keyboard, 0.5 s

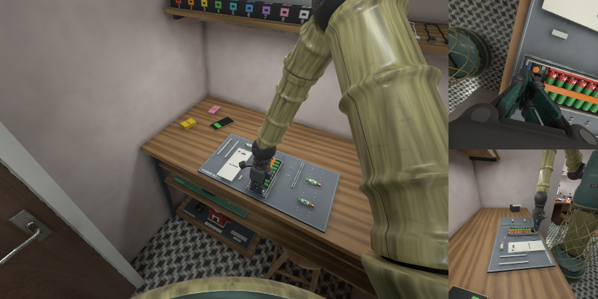R 141 741 541, 0 100 0, 51 0 86, 0. Base. Camera 796, 0 69 72, 100 0 0

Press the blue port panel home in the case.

> f12
